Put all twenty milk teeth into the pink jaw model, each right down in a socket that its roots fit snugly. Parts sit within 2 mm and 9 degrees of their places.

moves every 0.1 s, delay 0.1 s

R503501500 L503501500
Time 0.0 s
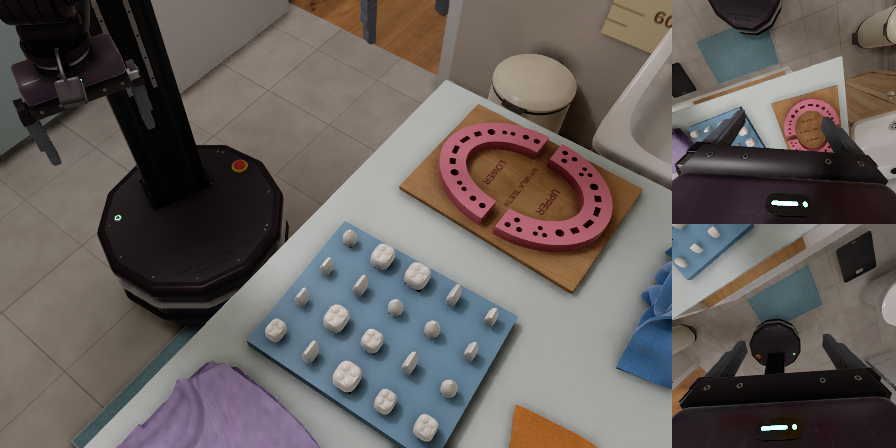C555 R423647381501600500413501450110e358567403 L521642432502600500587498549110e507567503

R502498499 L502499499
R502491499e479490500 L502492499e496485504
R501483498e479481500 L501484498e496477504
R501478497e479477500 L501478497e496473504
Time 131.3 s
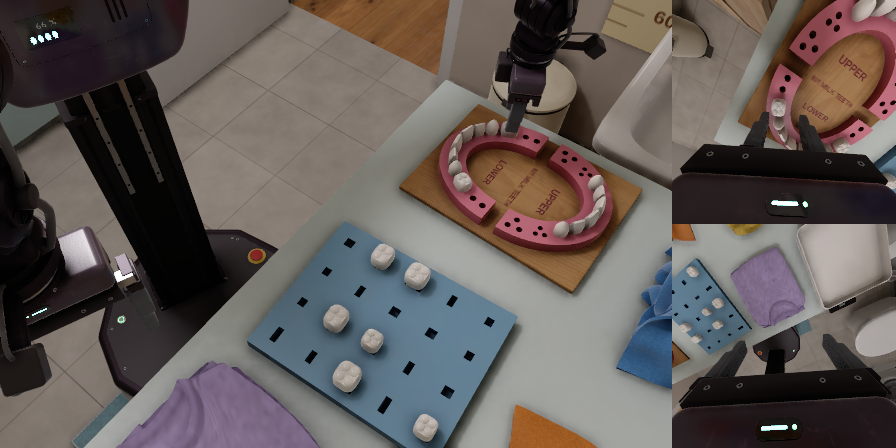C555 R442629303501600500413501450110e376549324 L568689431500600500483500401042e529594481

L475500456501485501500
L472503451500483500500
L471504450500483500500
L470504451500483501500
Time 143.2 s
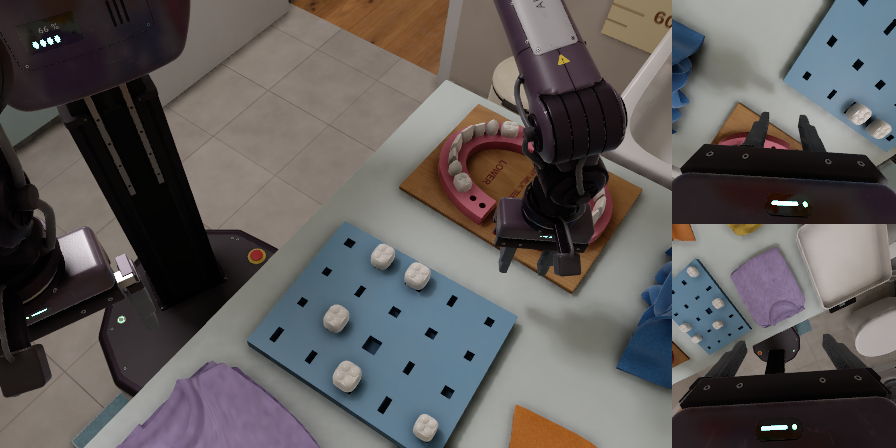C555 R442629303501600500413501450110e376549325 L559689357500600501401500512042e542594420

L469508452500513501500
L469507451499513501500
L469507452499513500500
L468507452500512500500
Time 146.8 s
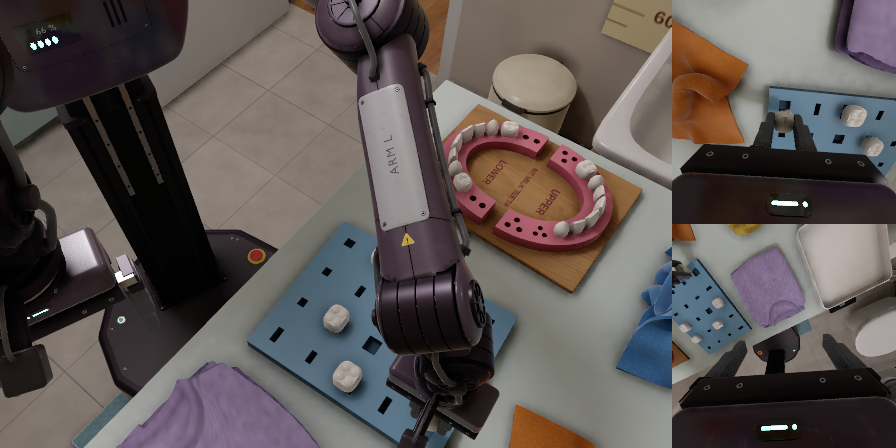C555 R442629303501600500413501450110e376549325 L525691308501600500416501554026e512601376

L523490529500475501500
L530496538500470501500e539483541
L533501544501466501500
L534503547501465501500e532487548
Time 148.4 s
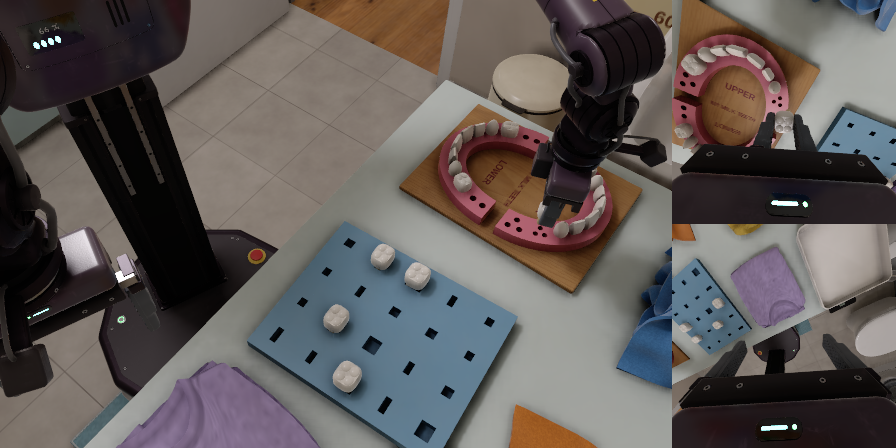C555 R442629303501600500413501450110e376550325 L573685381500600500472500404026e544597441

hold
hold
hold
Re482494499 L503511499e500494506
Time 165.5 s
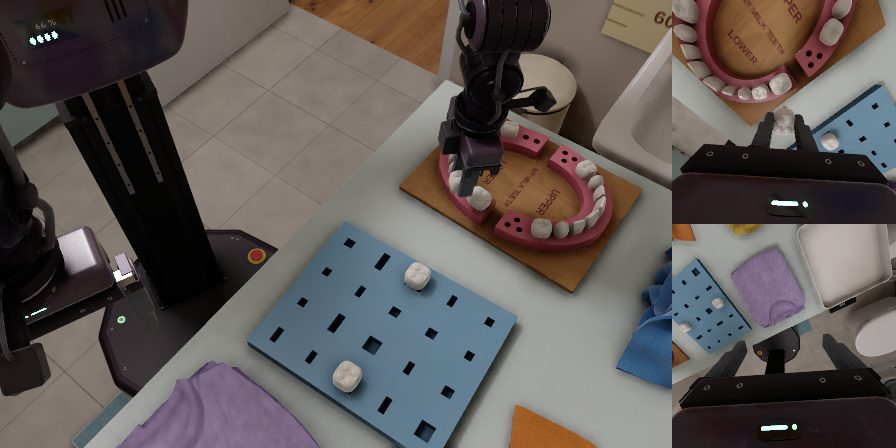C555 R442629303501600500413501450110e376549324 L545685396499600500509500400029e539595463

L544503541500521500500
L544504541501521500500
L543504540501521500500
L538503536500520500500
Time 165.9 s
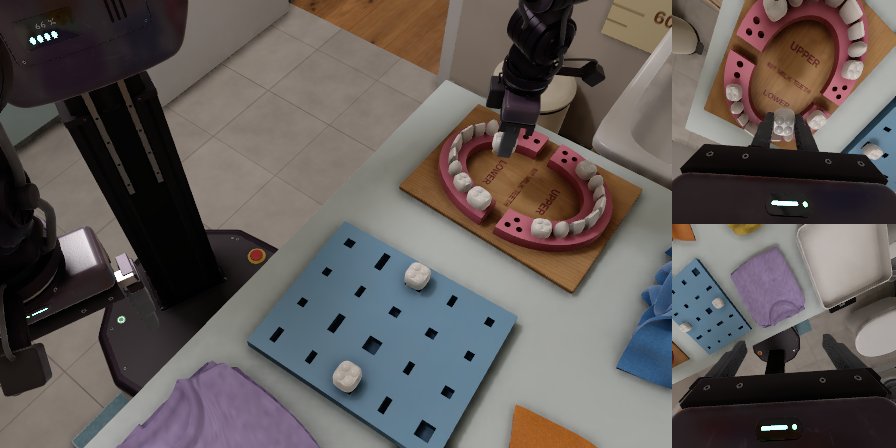C555 R442629303501600500413501450110e376549324 L564685415500600500477500403029e534599474

L532503530500517500500
L524503521500512500500
L516503512500508500500
L508503505
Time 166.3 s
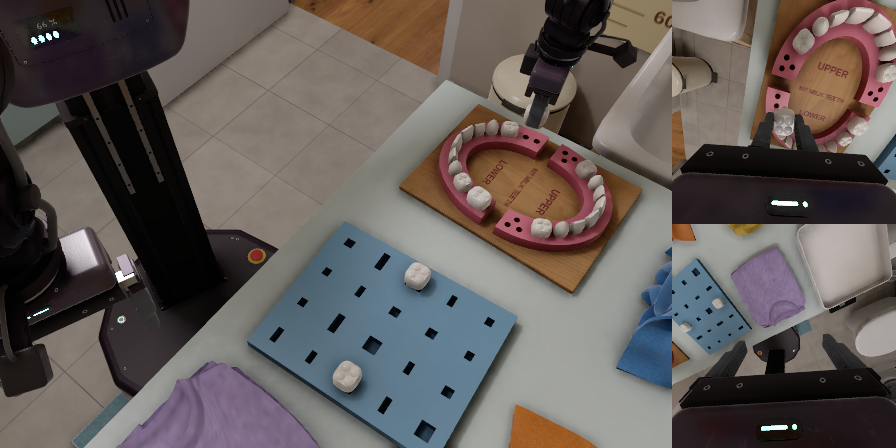C555 R442629303501600500413501450110e376549324 L578685429500600500453500412029e533599477

hold
L502503499
hold
L503505499
L503512499
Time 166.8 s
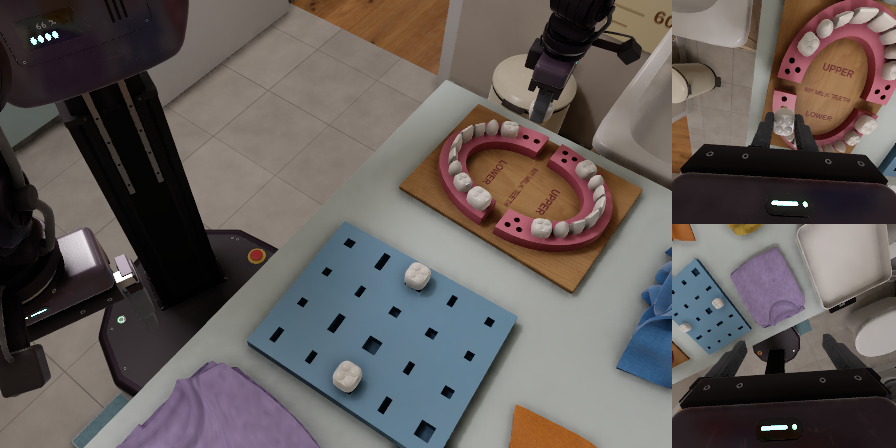C555 R442629303501600500413501450110e376549324 L579685431500600500450500413029e533599477

L503519499
L502523498
L502523498
L502520499
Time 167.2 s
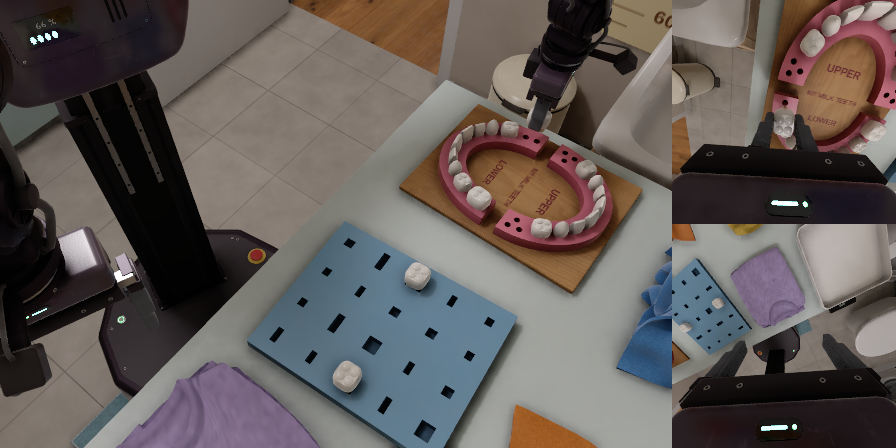C555 R442629303501600500413501450110e376549324 L580691431500600500450500413029e534599475

L502517499
L501515499
L501513499
L502512499
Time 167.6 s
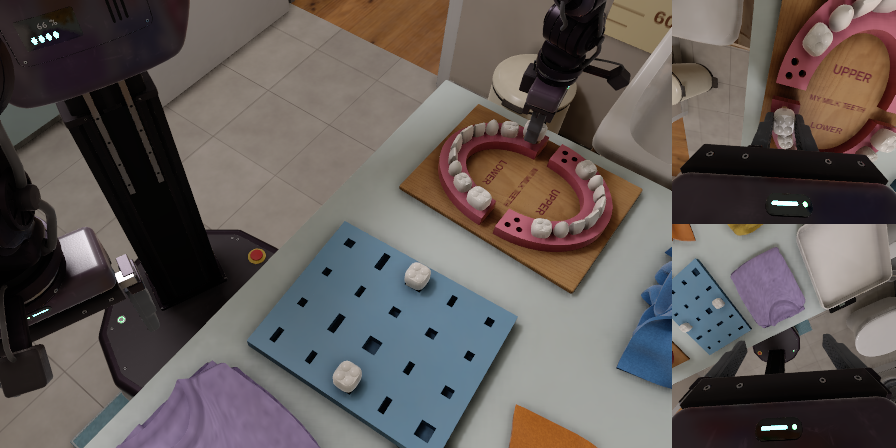C555 R442629303501600500413501450110e376549324 L580698431500600500450500413029e535599473

L502511499
L502509499
hold
hold
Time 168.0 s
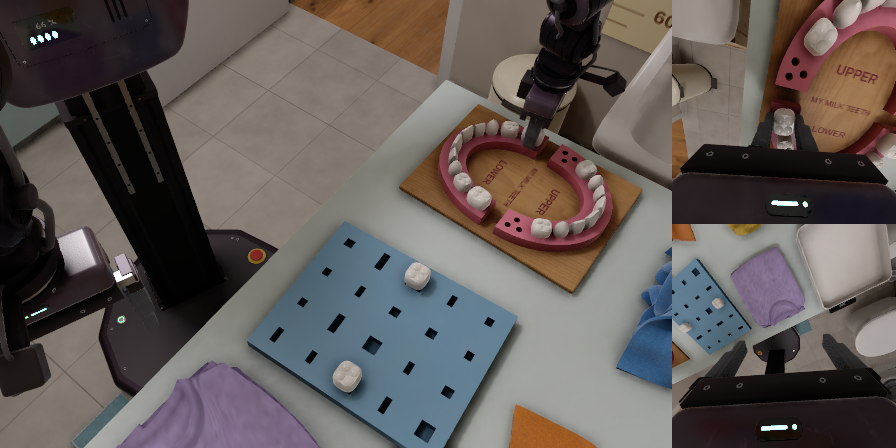C555 R442629303501600500413501450110e376549324 L580700431500600500450500413029e535599472

L502505500500500501519
hold
hold
hold
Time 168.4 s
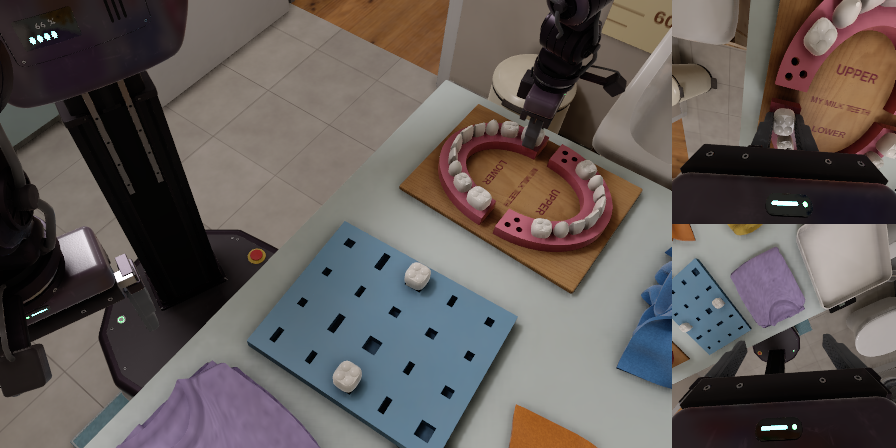C555 R442629303501600500413501450110e376549324 L580700431500600500450500413034e536599471

hold
L502504499
L502497499
L501486499
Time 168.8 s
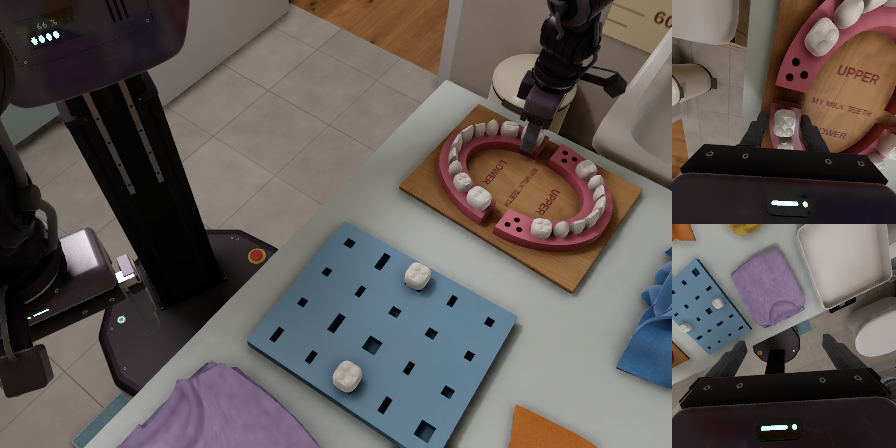C555 R442629303501600500413501450110e376549324 L580701431500600500450500413048e536599472

L499479497500502500500
L497478493500506500500
L491483486500512501500
L484489476500518501500
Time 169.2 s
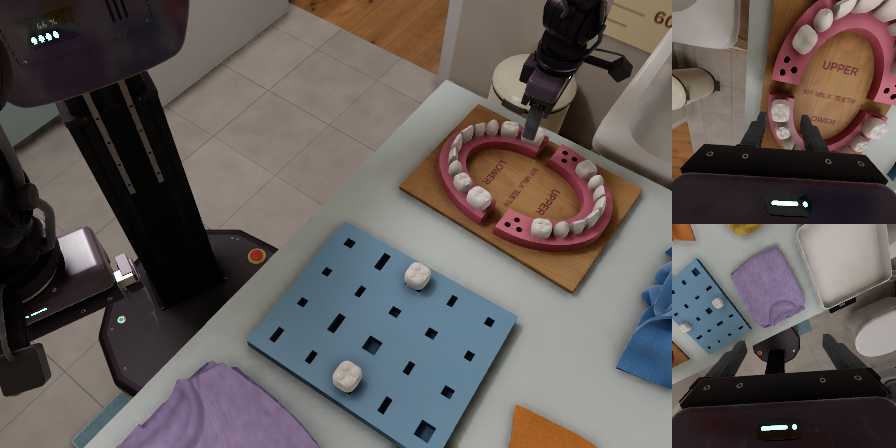C555 R442629303501600500413501450110e376549324 L578690429501600500444500417048e533599475

L477495466501523501500
L472501459501527501500
L468504456500529501500
L467504456500529501500
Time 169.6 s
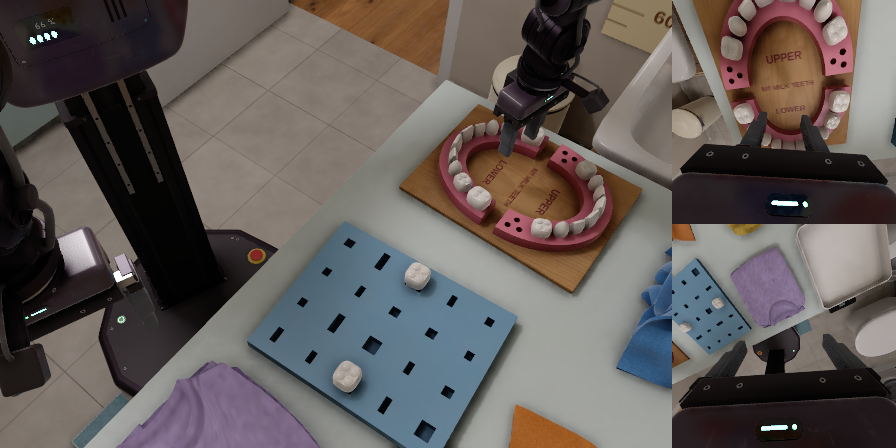C555 R442629303501600500413501450110e376549324 L566688413500600501418501443048e535598472

L466505456500529501500
L466506456500529501500e508494479
Re479495501 L466507455499529501500e509491473
L466507455499529501500
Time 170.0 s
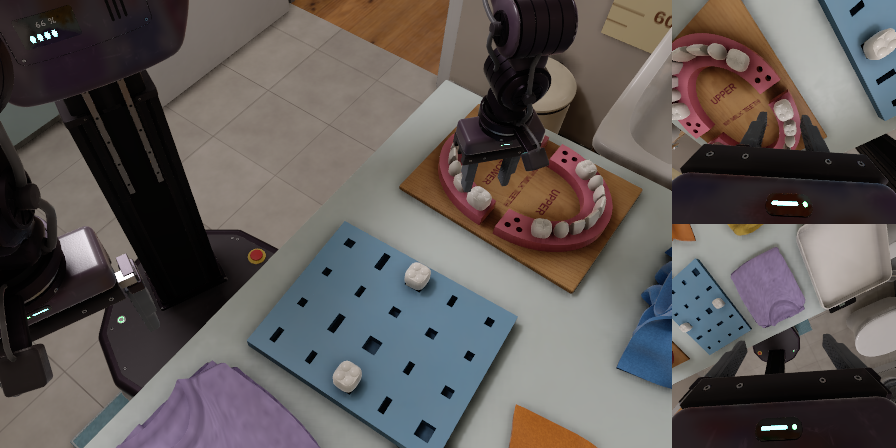C555 R442629303501600500413501450110e376548324 L550689394500600501401500485048e540597461

L466508456500529501500
L466509456500529501500
L469509458500528501500e502493457
L473508463500525501500
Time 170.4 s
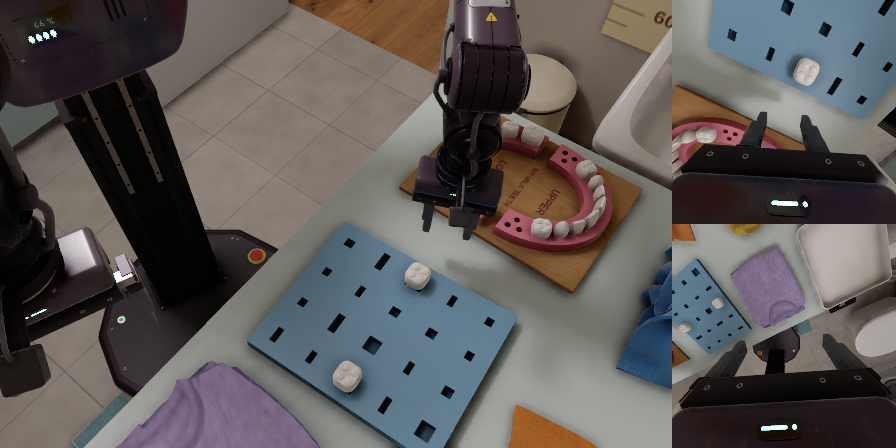C555 R442629303501600500413501450110e376548324 L535692374500600500405500530048e544595442

L480506471499520500500
L486505481500514500500
L493504488500508501500
L498503495
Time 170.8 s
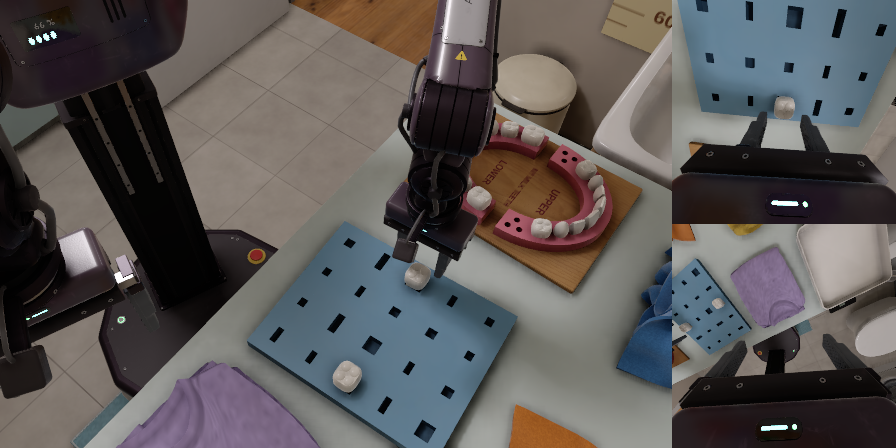C555 R442629303501600500413501450110e376548324 L526693364500600501417500555048e543594428

hold
hold
L502502498500500500500
L502506498
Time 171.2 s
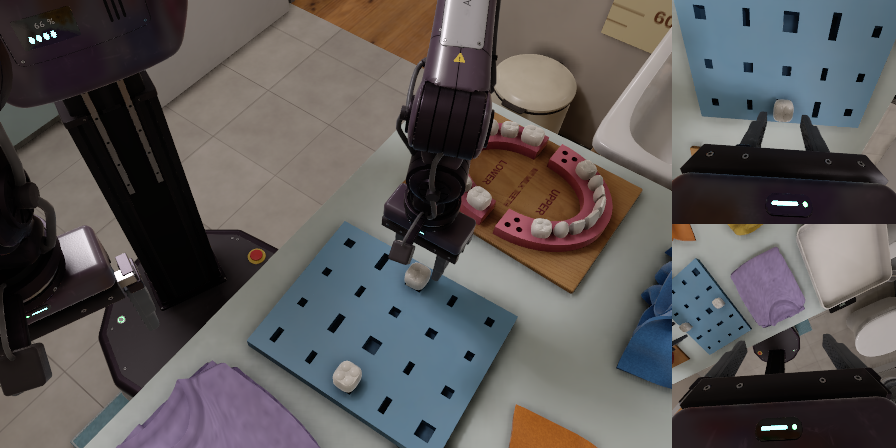C555 R442629303501600500413501450110e376548324 L526693363500600500417500556048e543594427

L501512498
L501516499
L502518499
L502517498
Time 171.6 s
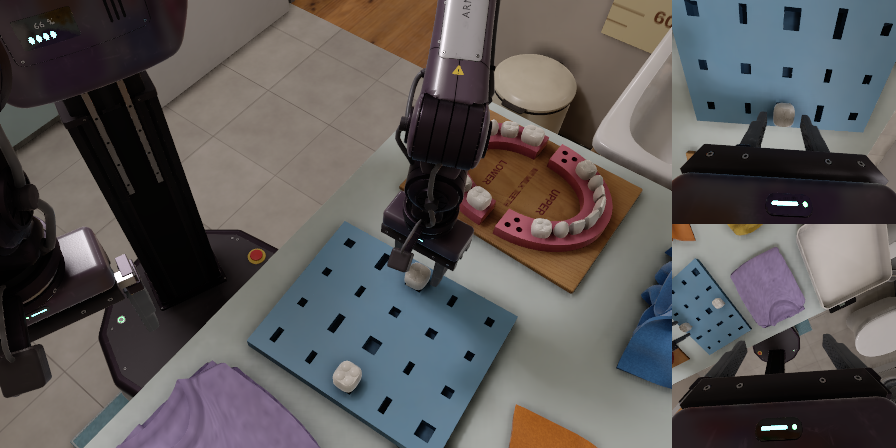C555 R442629303501600500413501450110e376548324 L526698363500600501417500556048e543596425

L501514499
L501509499
L501505499
hold
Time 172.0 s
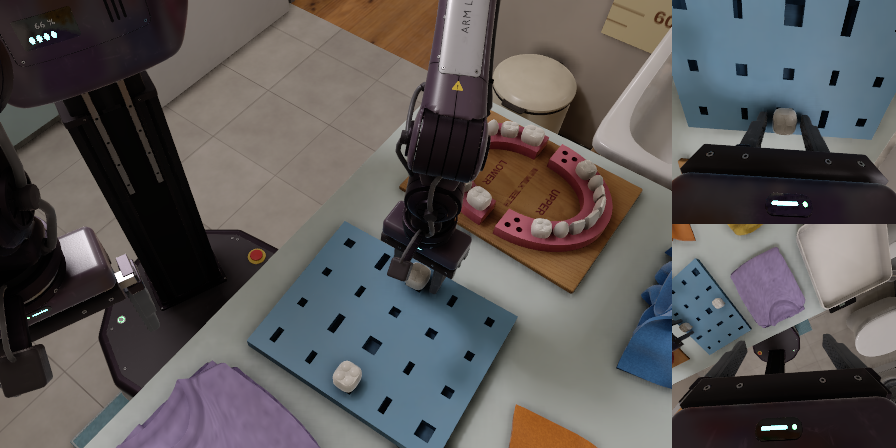C555 R442629303501600500413501450110e376548324 L526702363500600500417500556048e542598424

hold
L501502499500500500460
L502502499500500500460
L502502499500500500460
hold
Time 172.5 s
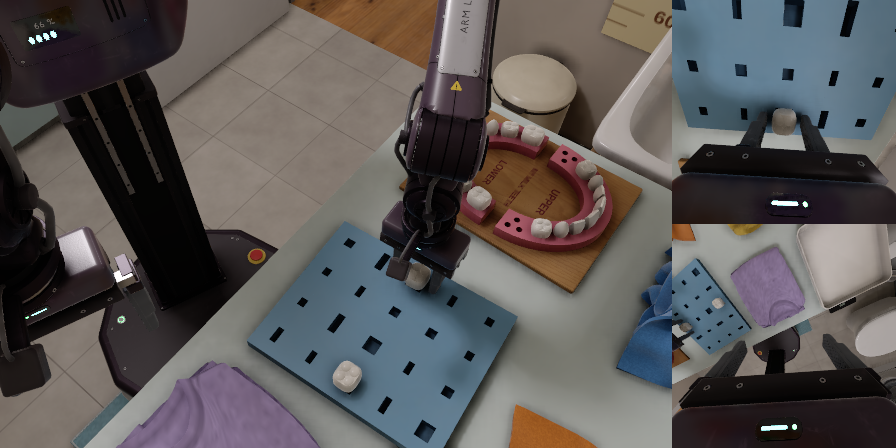C555 R442629303501600500413501450110e376548324 L526702363500600500417500556048e542598424

L501503499500500501460
L501503499500500501468
L501502499
L501497499
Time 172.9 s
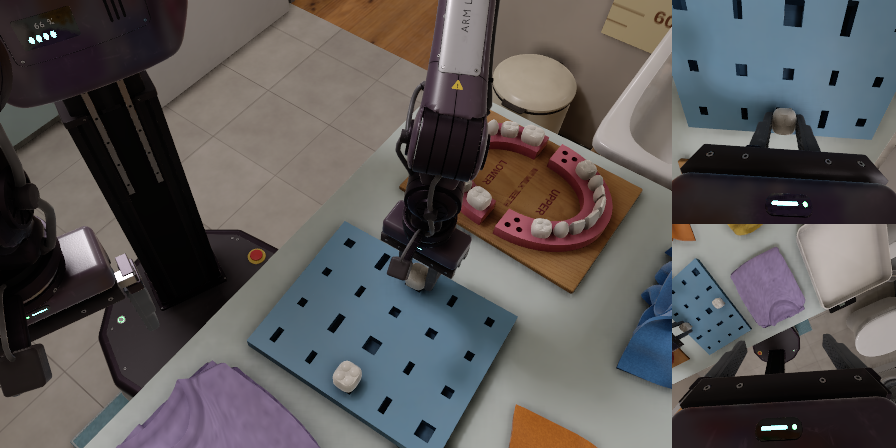C555 R442629303501600500413501450110e376548324 L526702363500600500417500556032e543598424

L502490499
L501482499
L501476499500499500500
L504475501501495500500
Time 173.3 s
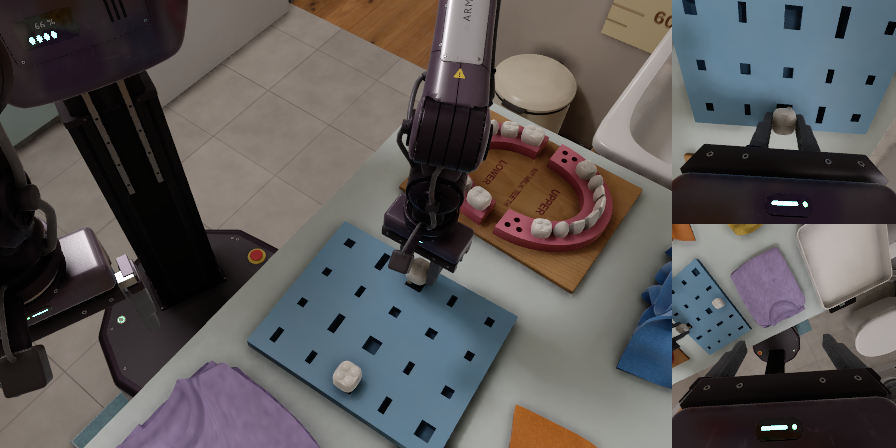C555 R442629303501600500413501450110e376548324 L526697363500600500417500556032e543596426

L508478503501490500500
L514484506500483500500e501488514
L520490509500476501500
L526496513500470501500
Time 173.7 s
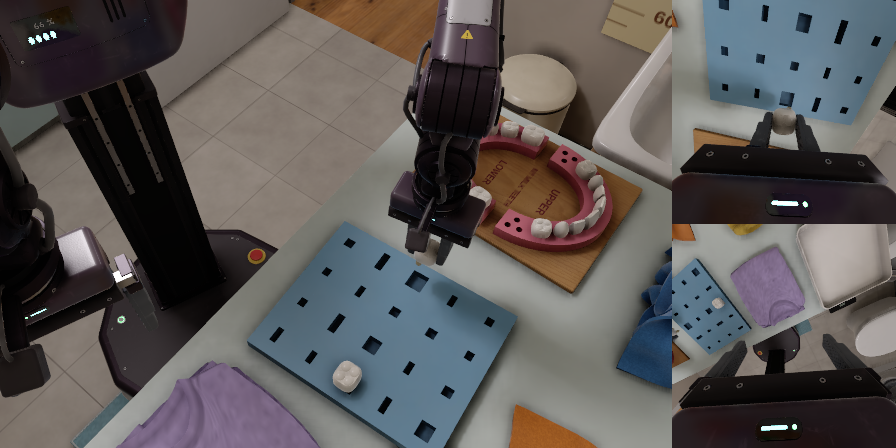C555 R442629303501600500413501450110e376548324 L529686365501600500410501543032e543592431

L531501516500467500500
L532503516501466500500
L531503516501466500500
L531503516500466500500
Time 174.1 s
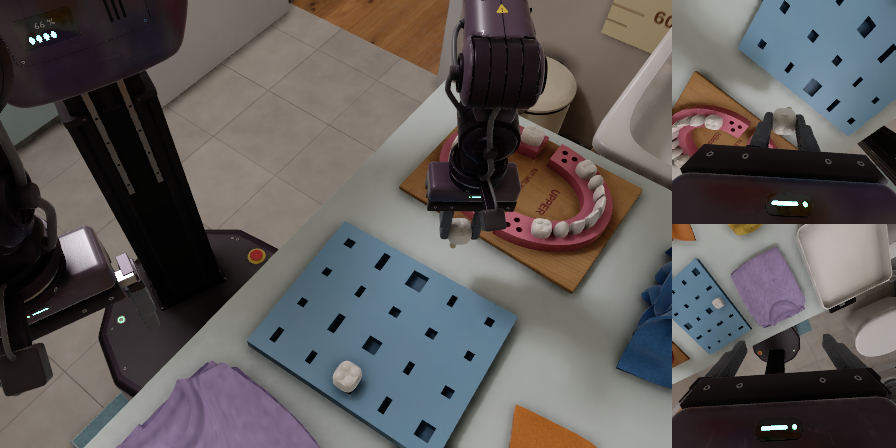C555 R442629303501600500413501450110e377548324 L541685372500600500400500495032e544593439

L531502517500466500500
L530502517500466500500
L530503516500467500500
L528503514500469500500
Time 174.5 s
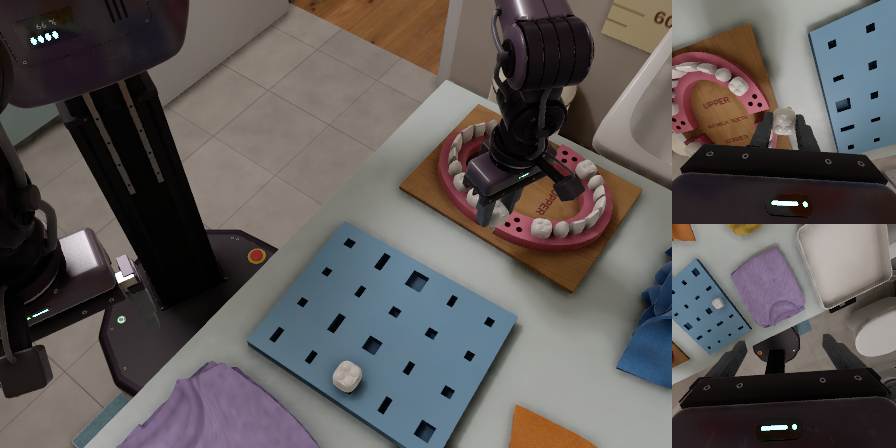C555 R442629303501600500413501450110e376548324 L554685380500600500417500445032e543595446

L524503512500473500500
L518503508501480500500e498495512
L513503505501487500500
hold
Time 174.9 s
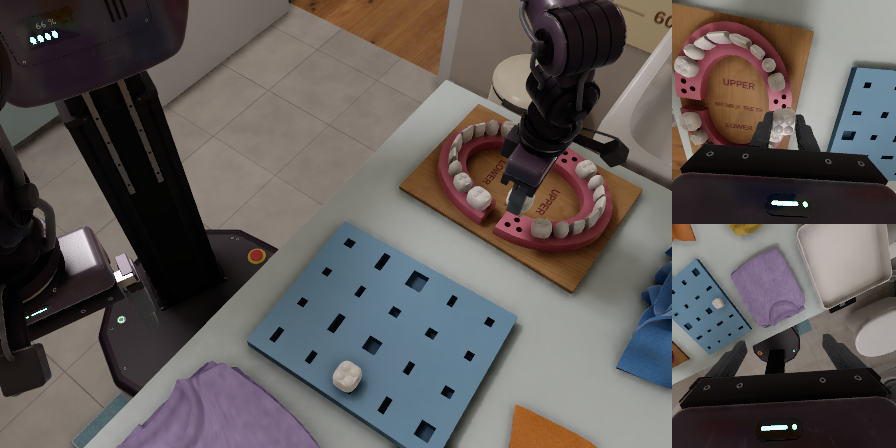C555 R442629303501600500413501450110e376549324 L564685386500600500445500416032e543595449

L503503500500499501500
hold
L501502499
L501503498
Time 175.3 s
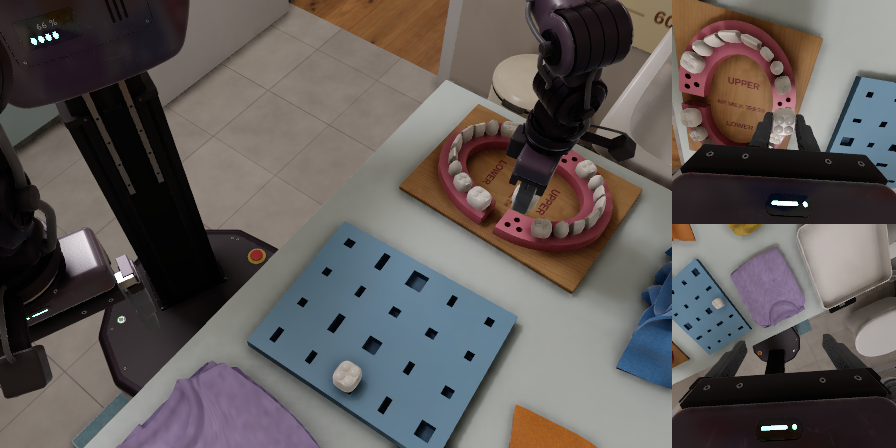C555 R442629303501600500413501450110e376549324 L565685387500600500450500414032e543595449

L502510498
L502518499
L502523499
L502523499
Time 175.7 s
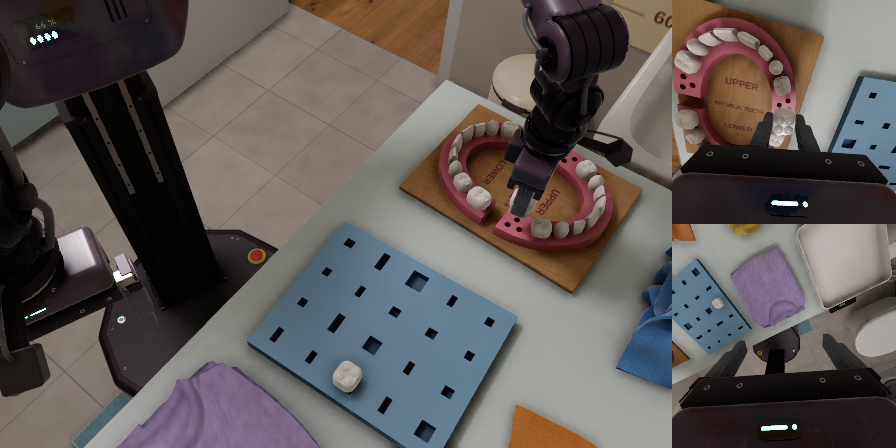C555 R442629303501600500413501450110e376549324 L565689387500600500449500414032e543596448

L502520499
L502516499
L502513499
L501512499
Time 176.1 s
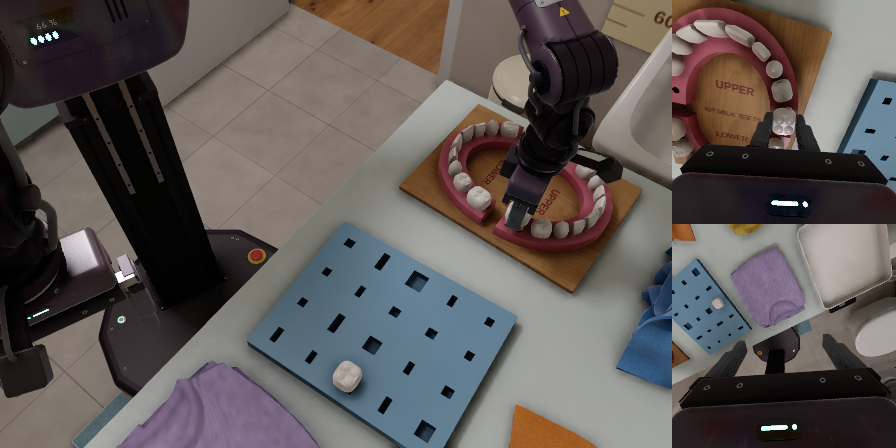C555 R442629303501600500413501450110e376549324 L565697387500600500449500414032e543598446

L501511499
L501510499
hold
hold
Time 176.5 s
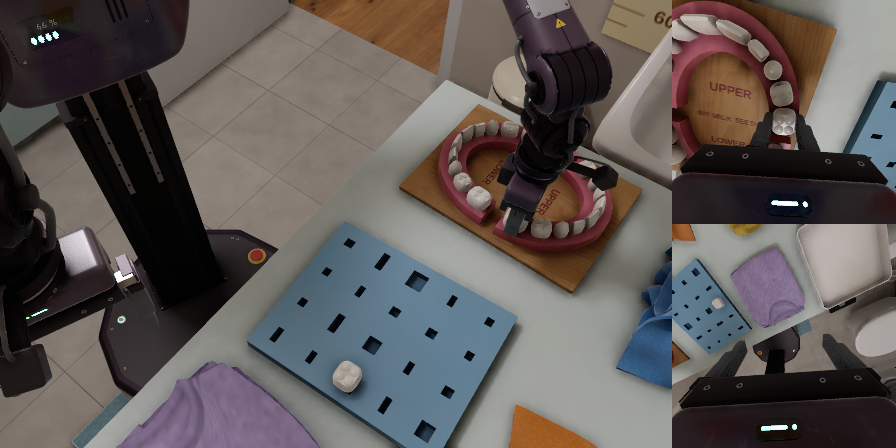C555 R442629303501600500413501450110e376548324 L565700387500600500450500414032e543599445

hold
L501505499500500501516
hold
hold
hold
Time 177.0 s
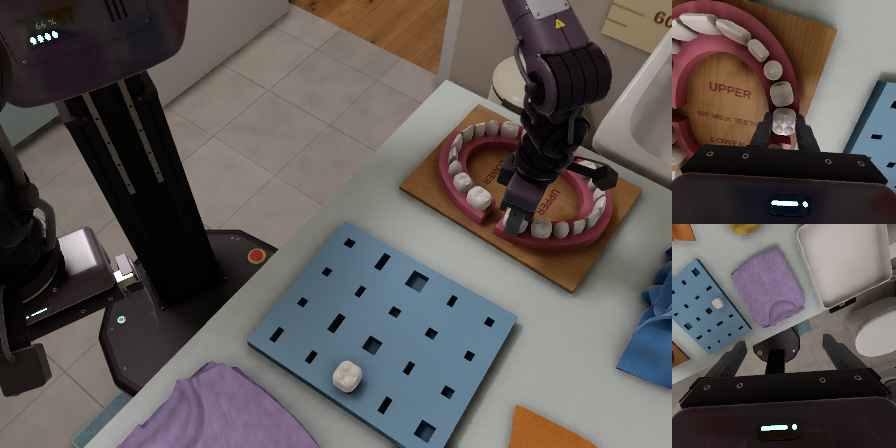C555 R442629303501600500413501450110e376549324 L565700387500600500450500414032e543599445

hold
hold
L503496500
L503486500
